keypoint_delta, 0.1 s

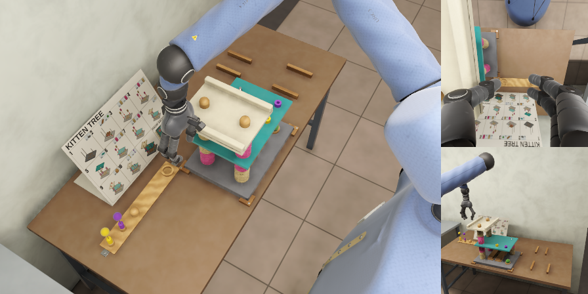R -125 1120 769, 1 100 -1, -55 0 -83, 53, tips 0 -39 176, 15 37 178, -15 37 178. Base. Camera 1501, -1 83 56, 100 1 0

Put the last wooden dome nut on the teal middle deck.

R475538493489501510506500490t500500500i500500500m500499500 B500500500
